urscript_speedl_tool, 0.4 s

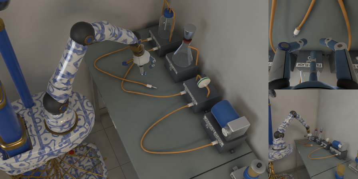R 116 1361 1089, 29 96 6, 15 -11 98, 38, tips 0 -27 146, 23 13 147, -23 13 146. Base. Camera 1440, 3 82 57, 100 -4 0

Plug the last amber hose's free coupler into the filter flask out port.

speedl(in_tool([-0.017, -0.124, 0.050, 0.40, -0.05, 0.25]), a=5)
rq_move(187)
set_thumb([0.000, 0.000, 0.000])
set_index([0.000, 0.000, 0.000])
set_middle([0.000, 0.000, 0.000])
set_base([0.000, 0.000, 0.000])
